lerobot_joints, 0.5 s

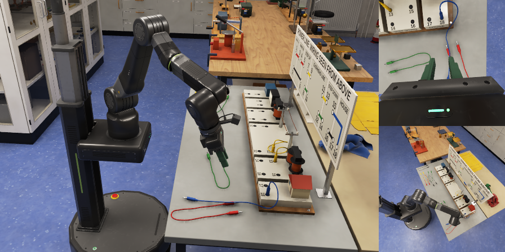R joints 45 42 60 21 66 -52, 517 -445 182, 38 7 -92, 1 -100 -7, 30. Torso joints 425. Base. Camera 460 -1435 854, -6 87 -49, 100 7 2
{"j1.pos": 45.2, "j2.pos": 42.2, "j3.pos": 60.1, "j4.pos": 20.8, "j5.pos": 65.8, "j6.pos": -51.9, "grip.pos": 27, "t1.pos": 424.9, "forward.pos": 0.0, "left.pos": 0.0, "turn_left.pos": 0.0}

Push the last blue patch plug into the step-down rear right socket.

{"j1.pos": 42.7, "j2.pos": 51.8, "j3.pos": 53.3, "j4.pos": -0.5, "j5.pos": 89.1, "j6.pos": -37.9, "grip.pos": 27, "t1.pos": 424.9, "forward.pos": 0.0, "left.pos": 0.0, "turn_left.pos": 0.0}
